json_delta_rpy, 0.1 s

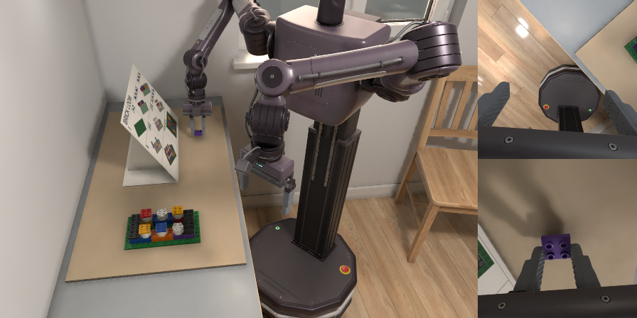R 160 -453 844, 18 15 -97, -65 76 0, 31. L 509 142 1113, 0 0 -100, 0 -100 0, 110. Base. Camera 1034 518 1730, -59 -51 -62, -66 75 0

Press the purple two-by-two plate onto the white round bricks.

{"right": {"position": {"x": 14.5, "y": 18.2, "z": -1.3}, "rotation": {"roll": 0.0, "pitch": 0.0, "yaw": 4.1}, "grip": 0.00}}
